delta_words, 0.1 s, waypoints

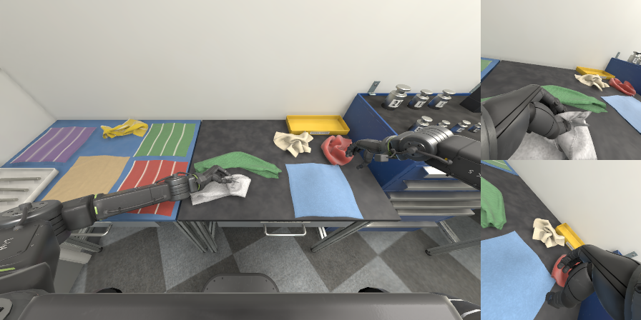R 407 443 367, 0 100 0, -18 0 98, 44, tips 13 11 104, 18 67 105, 3 68 105, -11 68 102, -23 70 92. L -44 532 349, 82 57 -1, -2 0 -100, 1, tips 12 -28 105, 21 -41 105, 5 -42 105, -8 -36 47, -18 -35 42. Base. Head 0 50. Camera 1395, 0 77 64, 100 0 0

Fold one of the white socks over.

R right 0 tipaway 0 open 1t500500500i500500500m500500500r500501500l500500500 L left 17 down 15 away 2 ccw 1 tipright 6 close 1t502482494i497506498m499507496r500500500l500500500 B500500500 E501500
